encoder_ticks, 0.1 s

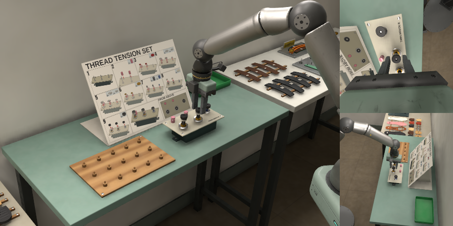R joints 48 35 5 90 -3 55 -71, 442 -395 959, 0 0 -100, -49 87 0, 34. Torso joints 516. Base. Camera 745 866 1685, -13 -85 -50, -99 13 4
2591,2445,2101,3073,2011,2677,1238,34,516,0,0,2048

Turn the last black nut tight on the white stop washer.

2645,2449,2178,3074,1956,2680,949,34,516,0,0,2048
